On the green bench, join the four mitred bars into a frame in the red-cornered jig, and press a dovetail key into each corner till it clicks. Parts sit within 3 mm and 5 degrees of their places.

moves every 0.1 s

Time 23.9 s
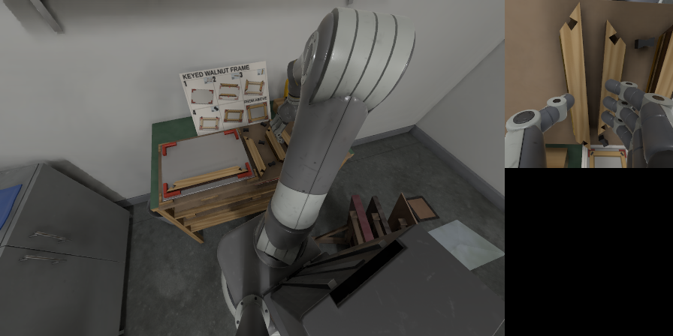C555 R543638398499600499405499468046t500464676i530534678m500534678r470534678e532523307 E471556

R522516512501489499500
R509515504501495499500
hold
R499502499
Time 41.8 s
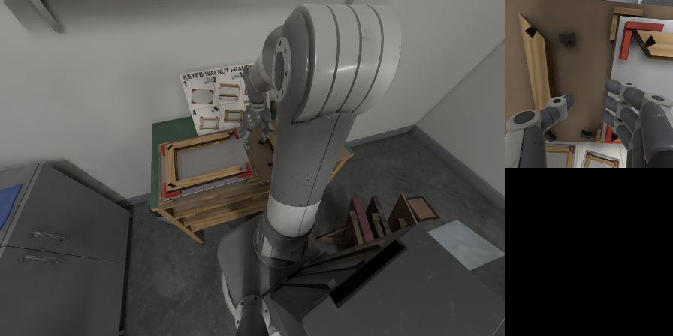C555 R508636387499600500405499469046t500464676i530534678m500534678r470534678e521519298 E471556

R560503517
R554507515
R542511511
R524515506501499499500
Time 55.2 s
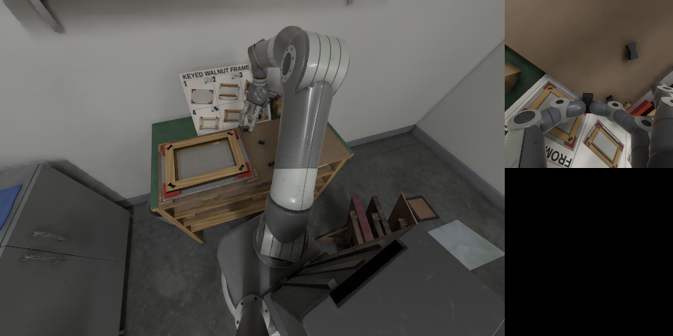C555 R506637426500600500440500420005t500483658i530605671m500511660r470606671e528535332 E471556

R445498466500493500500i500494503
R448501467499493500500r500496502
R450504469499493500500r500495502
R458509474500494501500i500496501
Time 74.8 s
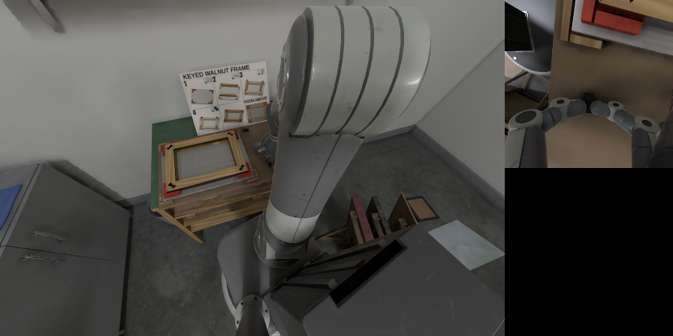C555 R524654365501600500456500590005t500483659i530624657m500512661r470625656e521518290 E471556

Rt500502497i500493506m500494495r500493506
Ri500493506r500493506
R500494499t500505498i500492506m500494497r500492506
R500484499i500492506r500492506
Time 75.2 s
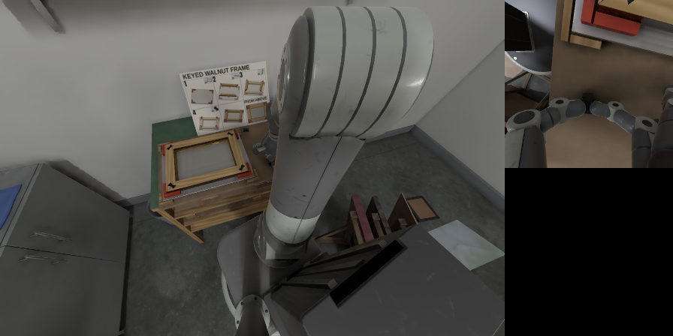C555 R523653365501600500456500590005t500483658i530617663m500512660r470617663e521518289 E471556

R498472498i500492506r500492506
R495462497500501500500i500492505r500492505
R481465493499505500500t500504498i500492505r500492505
R461478487499511500500i500492505r500492505
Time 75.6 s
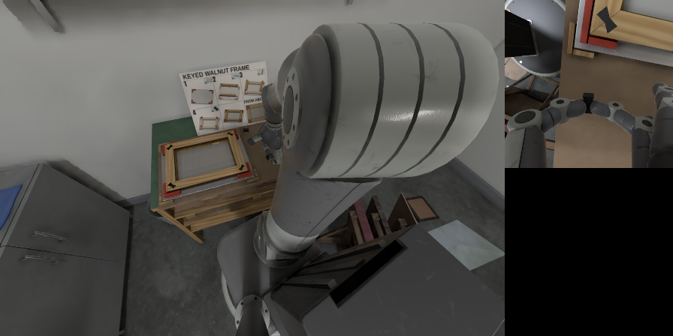C555 R517638364500600501461500592005t500483658i530606671m500512660r470606670e520517277 E471556

R446491483499514500500i500492504r500492505
R439497481500515501500i500495503r500492504
R438500480500516501500
R438501480500516501500i500497501
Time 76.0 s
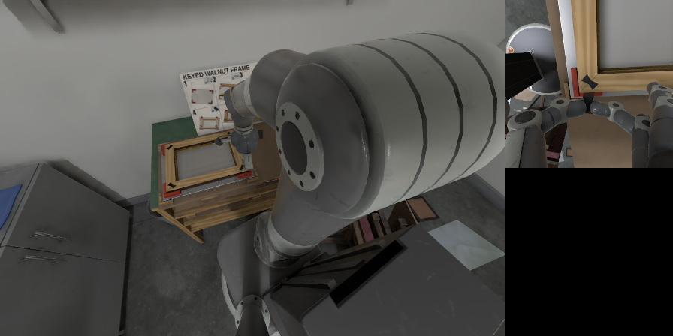C555 R491636356501600501484500599005t500483658i530600675m500512660r470597675e520517272 E471556

R438501480500516501500i500498500r500497501
R437501480499516501500
R437501480499516502500i500497501
R437501480500516502500
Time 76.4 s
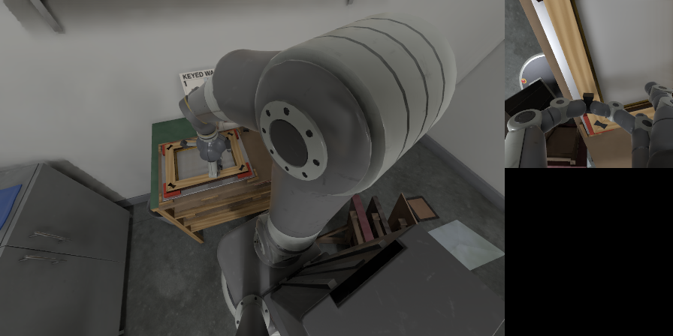C555 R463636348501600500509500600005t500483658i530596675m500512660r470595676e517517277 E471556

R437501480500517502500
R437501480500516502500
R439502481500516501500
R440502481500516501500e474509543
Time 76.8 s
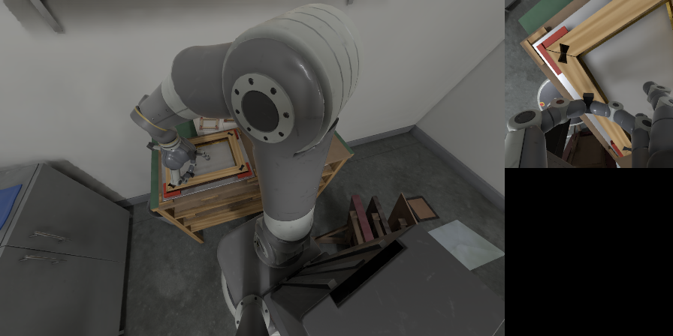C555 R436636340502600500533499594005t500483658i530595676m500512660r470595676e510518288 E471556

R446506483500514502500
R456512486500511502500
R471517490500507501500
R487519496
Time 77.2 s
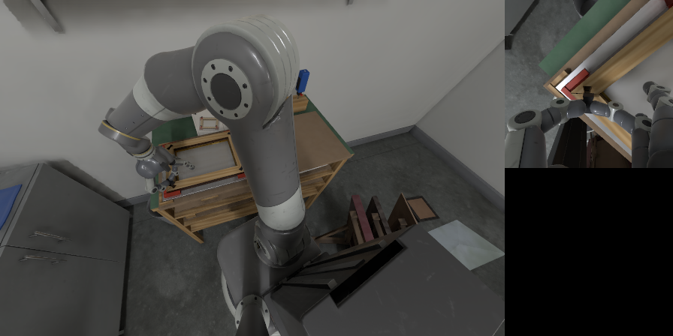C555 R420641335501600500546499589005t500483658i530595676m500512660r470595676e500522301 E471556

R498514499500501501500
R501507499
R501502499
hold
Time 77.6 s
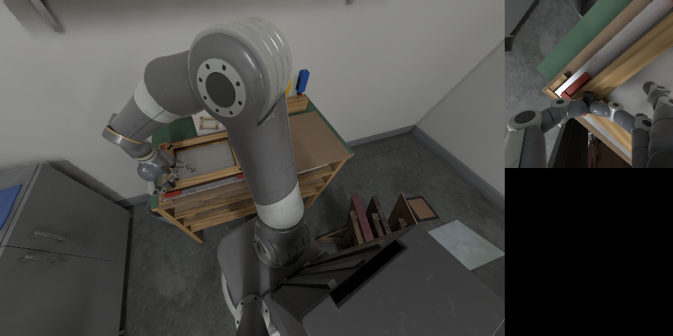C555 R419644335501600500547500588005t500483658i530595676m500512660r470595676e498523303 E471556

R501500500501500501500
hold
hold
R501501499
R501502499
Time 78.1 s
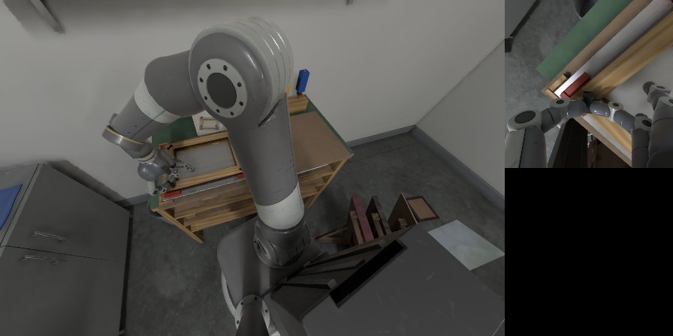C555 R419644335500600500547500588005t500483658i530595676m500512660r470595676e499523302 E471556

R501504499
R501505499
R501505499
R501505498
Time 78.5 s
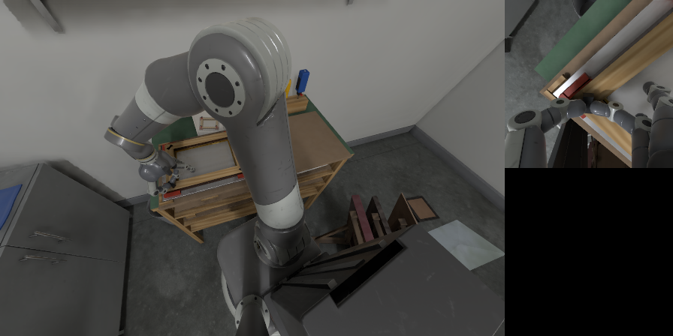C555 R419646335500600500547500588005t500483658i530595676m500512660r470595676e498523303 E471556

hold
R500502499
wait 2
Rt500503498m500495497
Rt500501499m500498499
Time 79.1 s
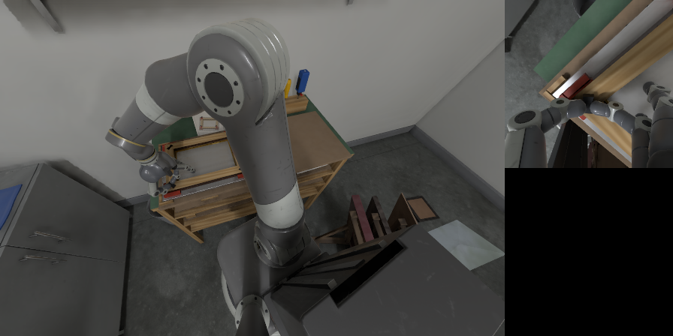C555 R419647335500600500547500588005t500483658i530595676m500512660r470595676e498523303 E471556

Rt500499500m500501500
Rt500498500m500502500
Rt500496500m500504500
Rt500492500i500511494m500510500r500511494
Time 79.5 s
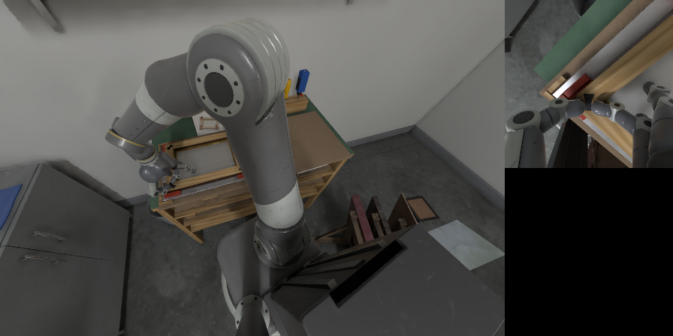C555 R419647335500600500547500588009t500482658i530595676m500514660r470595676e498523303 E471556

Rt500494500i500517491r500517491
Ri500517490m500506500r500517490
Ri500515490r500515490
Ri500513491r500513490
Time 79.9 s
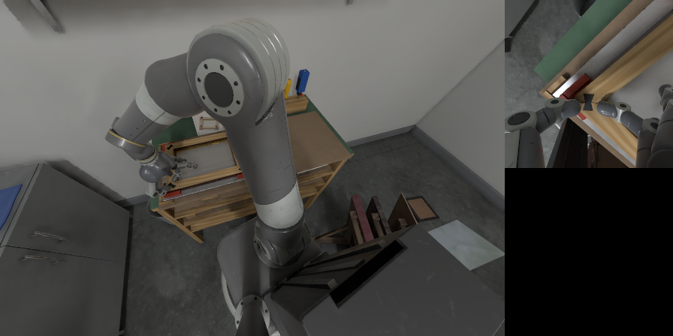C555 R419647335500600500547499588023t500476658i530616664m500522660r470616664e498523303 E471556

R501500498i500510493r500510492
R499498494i500506495r500506495
R496496490r500503497
R494498488r500502499
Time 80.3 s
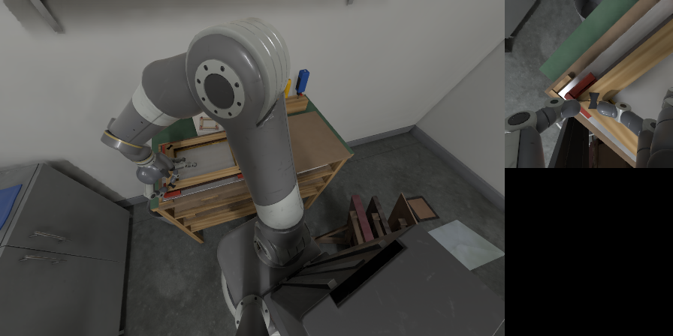C555 R417646332500600501547499588023t500476658i530622660m500522660r470624657e498523302 E471556

R495502488i500504497
R498507493499500500500
R500511497i500502498
R501512499i500501499
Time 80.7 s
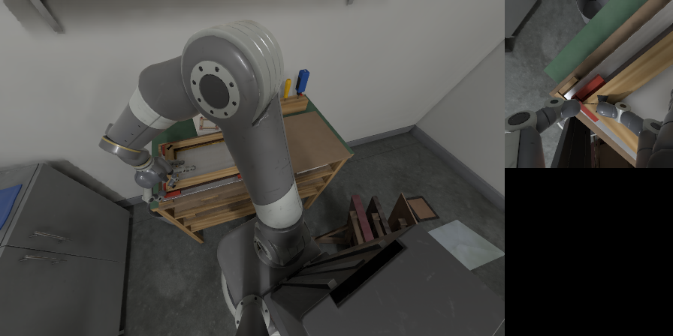C555 R416648330500600500547500588022t500476658i530625657m500521658r470624657e496524303 E471556

R501512498
R500515498
R500516498m500502505
R499514497499500500500
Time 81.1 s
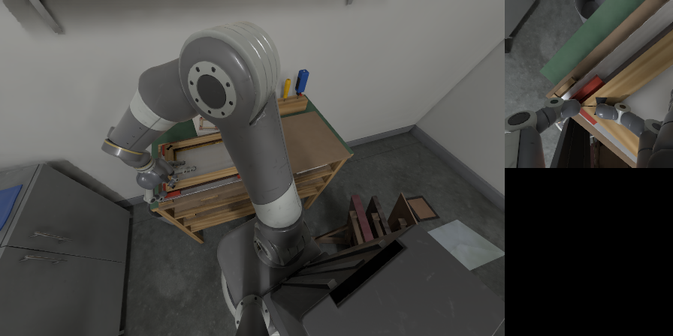C555 R416650331500600501548499588021t500476658i530625657m500520653r470624657e494524304 E471556

R499511496t500502499i500499501m500503506
R499503496t500503498i500495504m500502505r500497502
R499492497i500493506r500496503
R500480498i500492506m500500503r500496503
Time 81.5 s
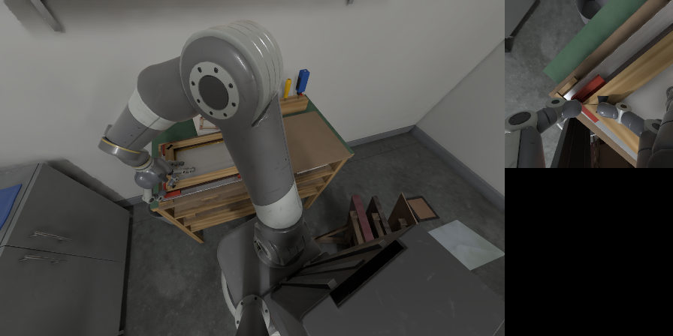C555 R416648330501600501547499588021t500478657i530621660m500522657r470619662e496524302 E471556

R501472499t500502499i500492506m500497500r500499501
R501474499t500498501i500506495m500500502r500511491
R500481499i500509493r500511491
R500491499r500505496
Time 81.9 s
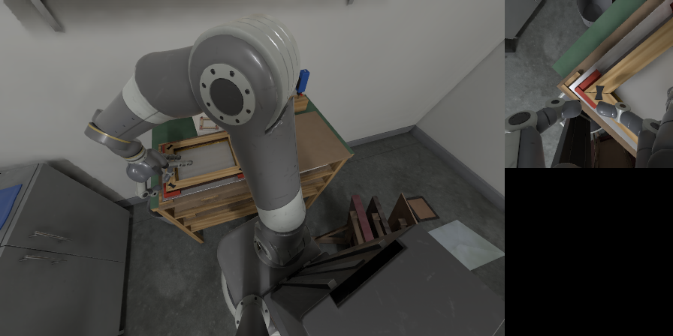C555 R416637330500600500547500588021t500477657i530623658m500522660r470624658e500522298 E471556

Rr500502498
hold
Rr500502498
R502500500t500496500m500504500
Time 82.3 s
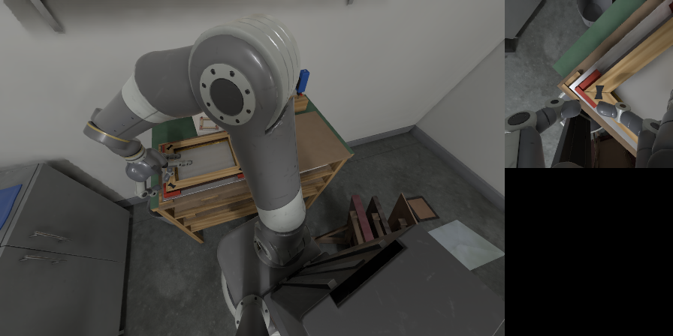C555 R416637330500600500547500588022t500476657i530625657m500522660r470622659e500522298 E471556

R507500507500503500500t500492500m500507500
R515501516500506500500
R525501528500510500500
R533500537500514500500
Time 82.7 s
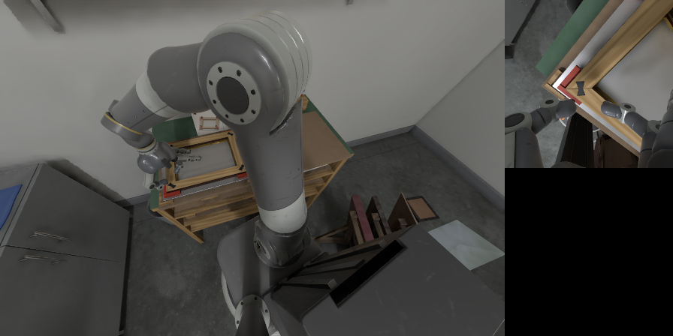C555 R422637337500600500555500583035t500469657i530625657m500528660r470623659e502521297 E471556

R537500543500516500500t500499501
R539500547500517500500t500500501
R540500548500517500500
R541500548501517500500
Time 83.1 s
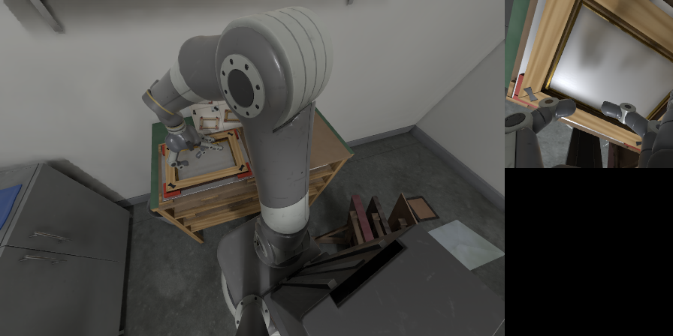C555 R439637357500600499574501567037t500469658i530625657m500529660r470623659e507520298 E471556

R541500547501517499500
R541500548501517499500e504507527
R541501548501517500500
R541500547500517500500
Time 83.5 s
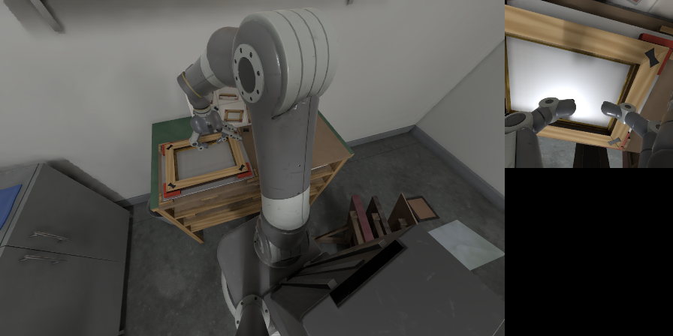C555 R457636379500600500589500545036t500469658i530625657m500529660r470623659e510522305 E471556

R540500546500517500500
R540501548501517499500
R540501547501517499500
R540500547501517500500
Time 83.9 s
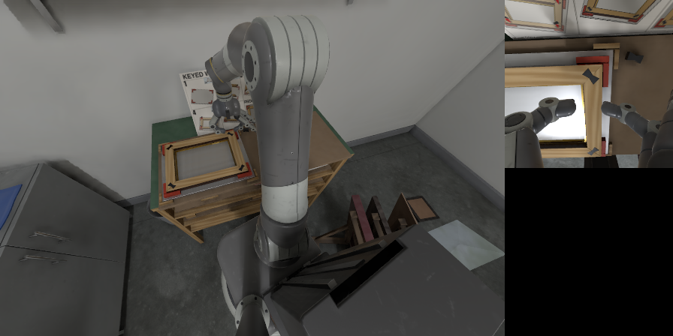C555 R477636402500600499599500517036t500469658i530625657m500529660r470623659e512525315 E471556

R539501546501517500500
R537504543501516500500
R530513534501513499500
R522520525501509499500
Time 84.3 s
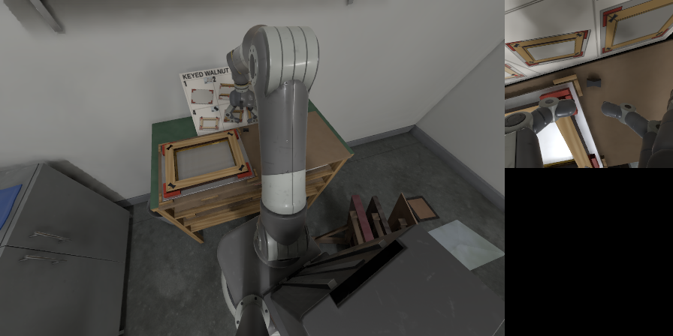C555 R491640419500600499600500495036t500469658i530625657m500529660r470623659e514531327 E471556

R512522513501505500500
R504519503e501511517
R500511498
R499504498
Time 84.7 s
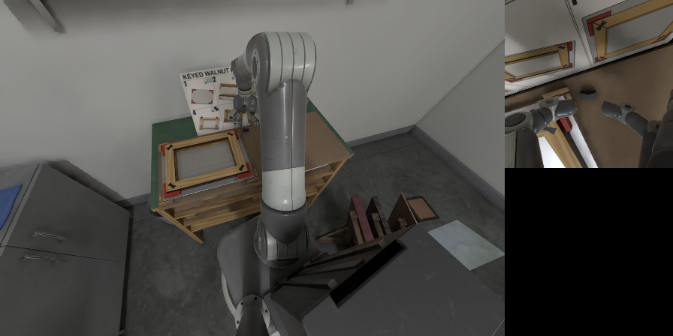C555 R493647422500600500600500492036t500469658i530625657m500529660r470623659e515535332 E471556

R500501498
hold
R501501499
R501509498500500504500
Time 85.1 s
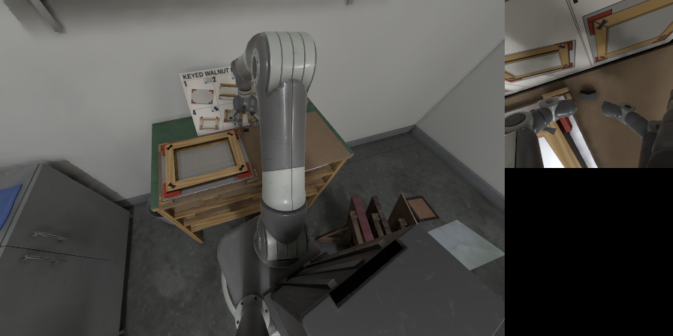C555 R493647422499600500600501492036t500469658i530625657m500529660r470623659e515534332 E471556

R501516498501500507500
R502518499501500505500
R501515498500500502500
R499509498
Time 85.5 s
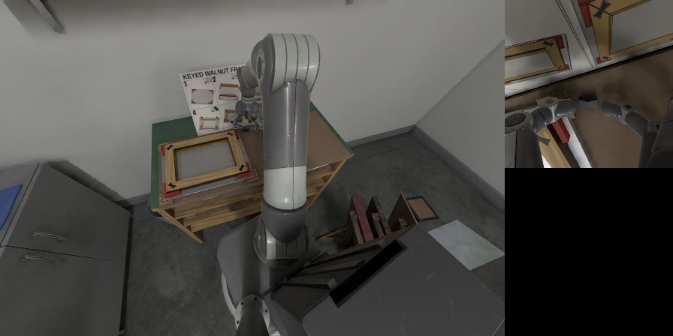C555 R493654421494600500600506492036t500469658i530625657m500529660r470623659e517536334 E471556

hold
hold
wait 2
Rt500505500m500495500r500502498
hold
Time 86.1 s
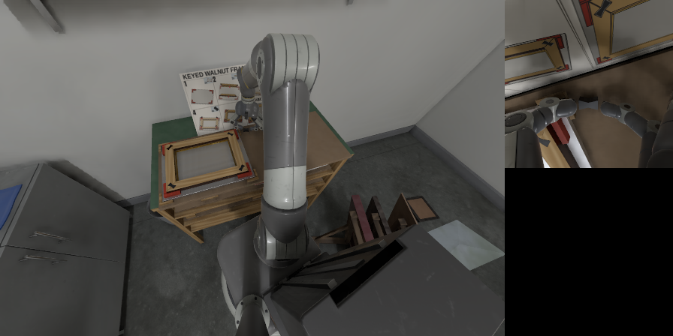C555 R493654421494600500599506492035t500470658i530625657m500528660r470623659e517536334 E471556

Rt500505500m500495500
Rt500503500m500495500
Rt500503500m500495500
Rt500503500m500495500
Rt500499499m500499499
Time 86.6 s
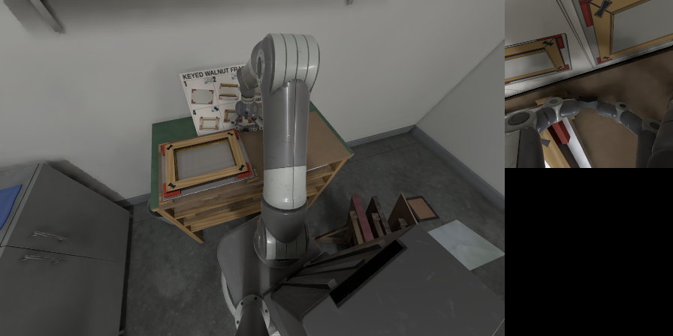C555 R493654421493600500599507492024t500474659i530625657m500521660r470622660e517536334 E471556

Rt500501498i500497502m500496498r500501499
R501495499i500494505r500497503
R500484499500500498500t500504498i500493506m500495498r500495504
R498471498500499497500i500492506m500494498r500493505
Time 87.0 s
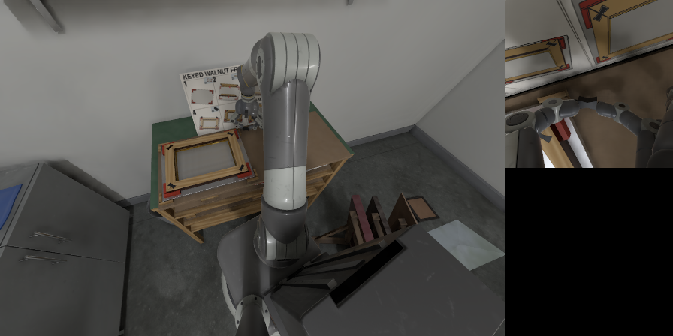C555 R493651421495600500600505492023t500474658i530620661m500520660r470618662e517535333 E471556

R493462496500497496500i500492506r500493505
R481465491500493496500i500492506r500492506
R461478483500487497500i500492505r500492505
R446491478499482498500i500492505r500492505
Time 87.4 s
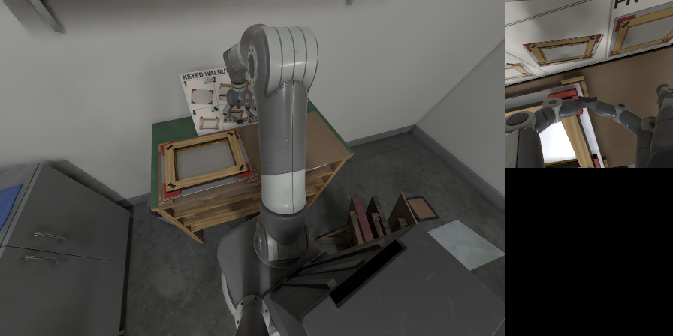C555 R487638419499600501600501500023t500474658i530611668m500520660r470611668e512531327 E471556

R442498476499480499500i500492505e483505505
R441500475500479500500i500492505r500494503e483507507
R441501474500479500500e481508507
R440501474500479500500r500495502
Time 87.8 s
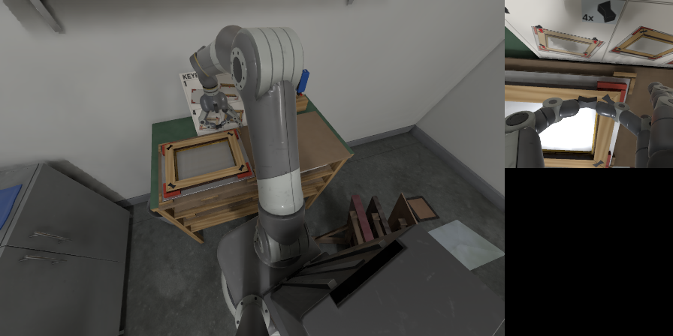C555 R457636408501600500594499535023t500474658i530600674m500520660r470601673e506531325 E471556

R440501475500480501500r500495502
R441501475500480501500r500495502
R441501474500479501500
R441501475500479500500
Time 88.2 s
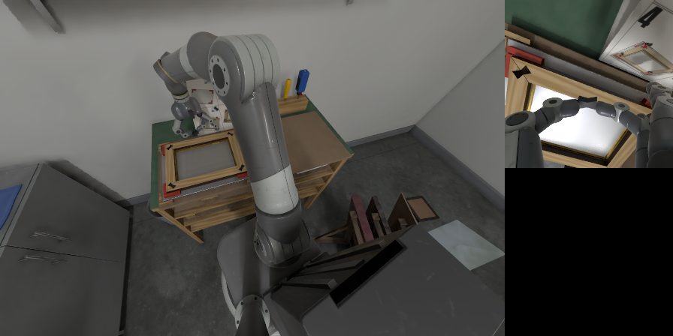C555 R431636397500600500578500562023t500474658i530599675m500520660r470596676e496534327 E471556

R442501475500480500500
R446504477500482501500e471522515
R455510480500485501500
R470515486500489501500
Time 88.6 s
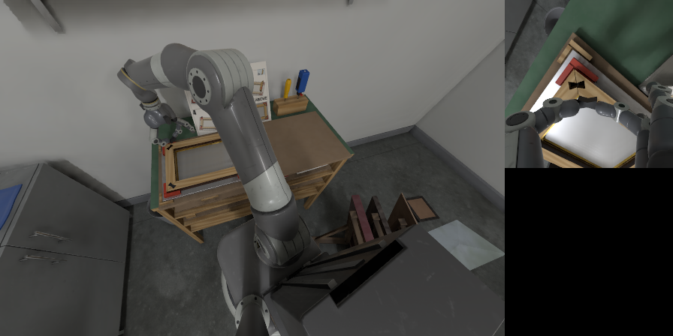C555 R407638388501600500558500581023t500474658i530599675m500520660r470595676e485541330 E471556

R485518492
R496513498500499501500
R501507500
hold
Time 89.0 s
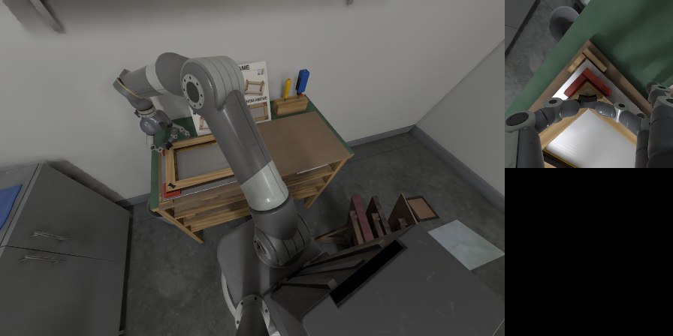C555 R403644386501600500554500584023t500474658i530599675m500520660r470595676e482543331 E471556

hold
hold
hold
R501502499500497500500
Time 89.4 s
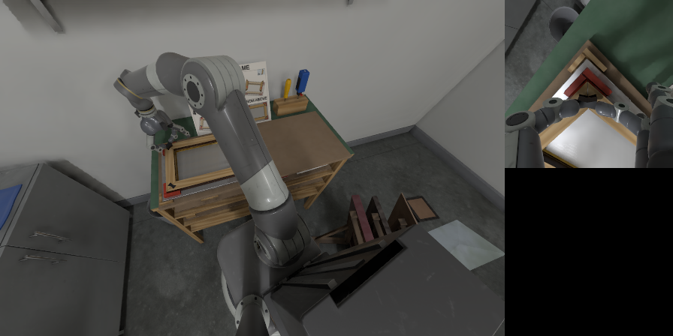C555 R403644386500600500554500584023t500474658i530599675m500520660r470595676e482543331 E471556

R501504499501495500500
R501505499
R501505498500499500500
R502505498
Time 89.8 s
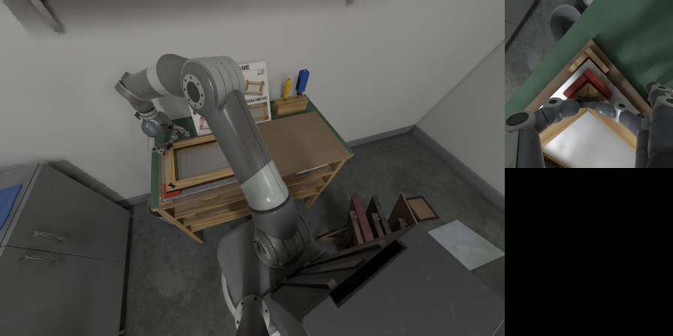C555 R403646386500600500550500586023t500474658i530599675m500520660r470595676e482544332 E471556

R501505499
hold
R501502499
hold
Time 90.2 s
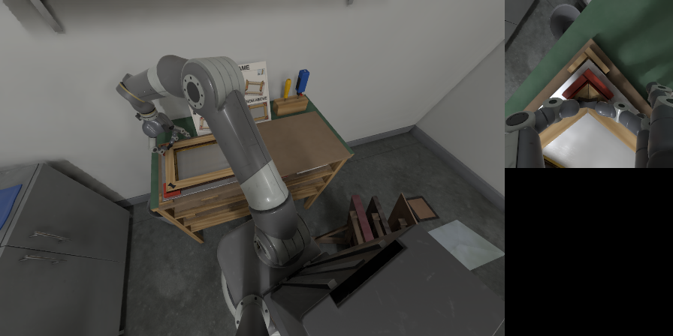C555 R403647386500600500550500586023t500474658i530599675m500520660r470595676e482544332 E471556

hold
Rt500503499m500496499
R501500499t500501500m500499500
Rt500499500m500501500
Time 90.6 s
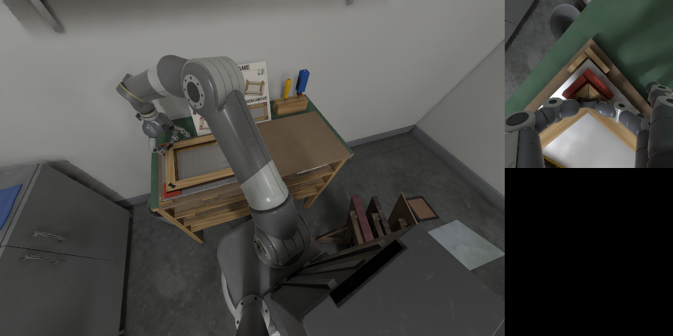C555 R403647386500600500550500586023t500474658i530599675m500520660r470595676e482544332 E471556

Rt500498500m500502500
Rt500496500m500504500
Rt500494500i500505497m500507500r500505497
Rt500496500i500514491m500507500r500515492
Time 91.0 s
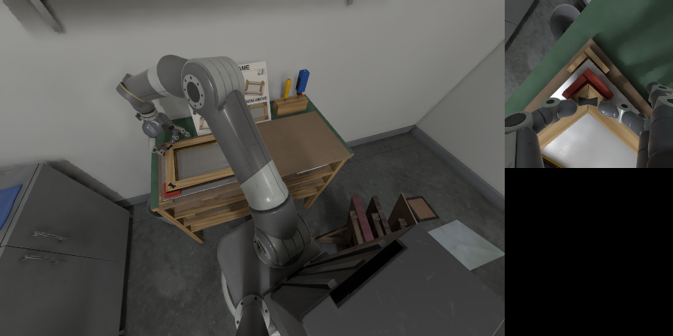C555 R403647386500600500550500586030t500470658i530600674m500524660r470596675e482544332 E471556

Rt500498500i500519487r500517490
Ri500515489r500520487
Ri500512491r500515489
R500500498i500508494
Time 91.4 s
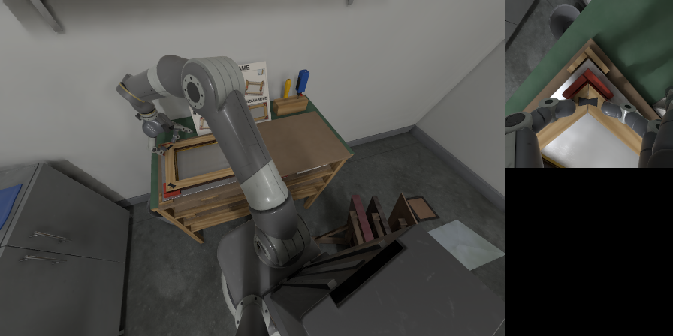C555 R403647386500600500550500586037t500468658i530621660m500529660r470620660e482544332 E471556

R497498493r500505496
R494496487r500503498
R492498484i500500499
R492502485
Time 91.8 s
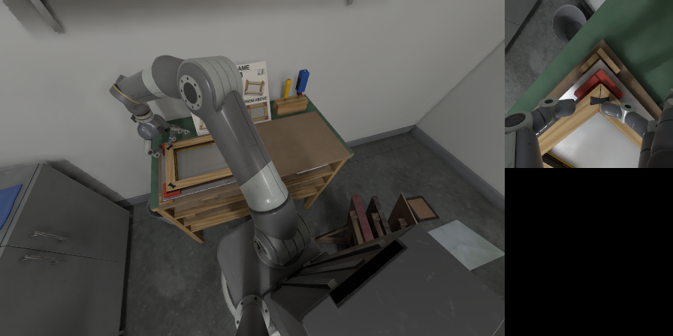C555 R400646381500600500550500586037t500468658i530623659m500529660r470625657e481543330 E471556

R496507490i500501498
R500510496i500503497
R501512499i500503497
R501512499r500500499
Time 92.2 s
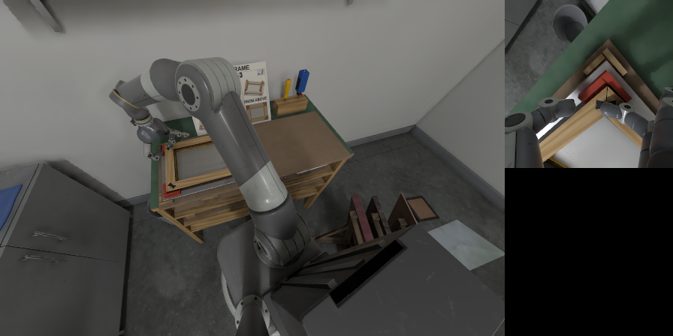C555 R399649380500600501550499586035t500468658i530619662m500527657r470624657e479544330 E471556

R500514498i500503497m500502503
R500516497i500506495m500503505r500502498
Rm500504507r500503497
R500512496i500505496m500506509r500503497
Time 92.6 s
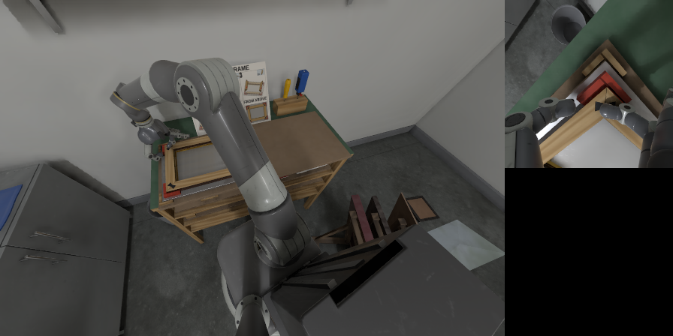C555 R399650381500600502551498586034t500468658i530623659m500526654r470621660e479544330 E471556

R500503496i500503497r500505496
R500493497m500507510r500503497
R500482498m500507508r500505496e501504506
R501474499r500504496
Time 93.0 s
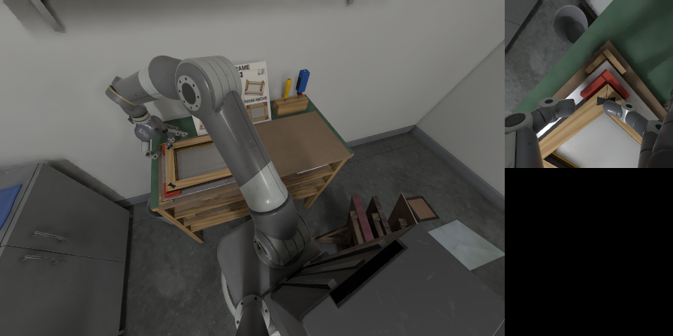C555 R399644380500600501550499586041t500468658i530625657m500533665r470622660e481543329 E471556

R502474499m500499498
R500481499m500496496
R500491499m500496496r500504496
R501498499r500503497
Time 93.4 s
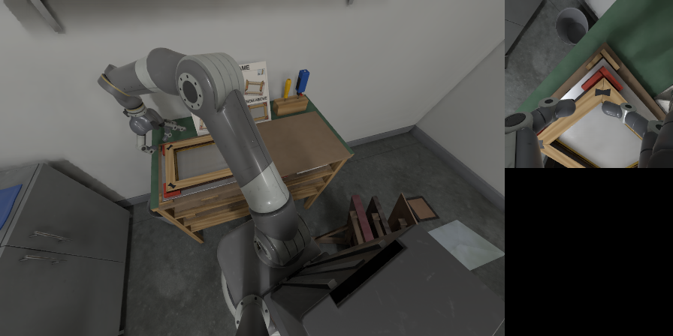C555 R399637380500600500550500586038t500468658i530625657m500529661r470621660e482541327 E471556

hold
hold
R503491493t500496500m500504500
R505480485t500492505m500513510r500503497
R508468477t500487515m500512515
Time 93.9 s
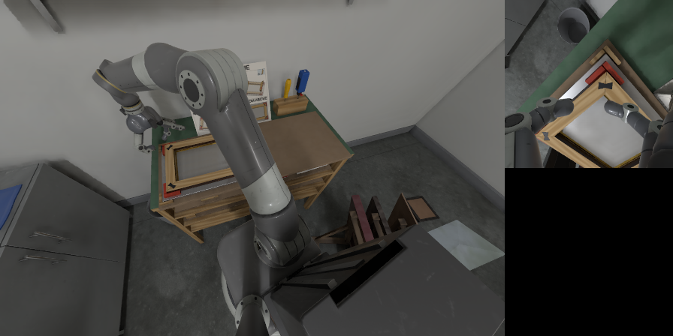C555 R400631376500600500550500586051t500463661i530625657m500538667r470620661e483538325 E471556

R510460472t500488515
R510456470m500505507r500503497
R509458470
R507469477t500499502r500503497
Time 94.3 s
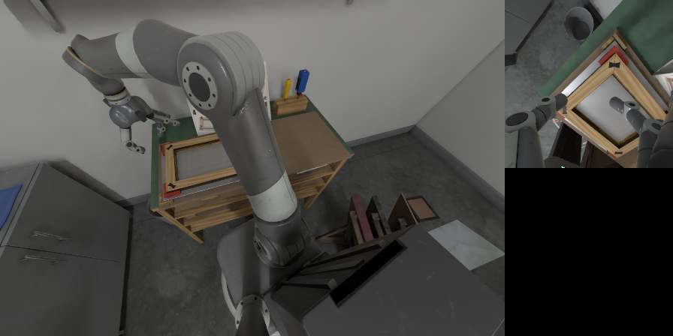C555 R404614365500600501550500586069t500452675i530625657m500545677r470619662e490529314 E471556

R505480484t500501499r500503497
R503490492t500500499r500503497
Rr500507494
hold
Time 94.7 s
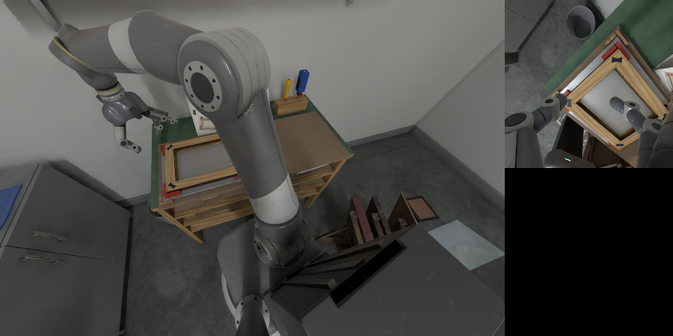C555 R405609361500600500550500586070t500452675i530625657m500545677r470620661e492527310 E471556

Rr500508493
Rr500503497
hold
hold
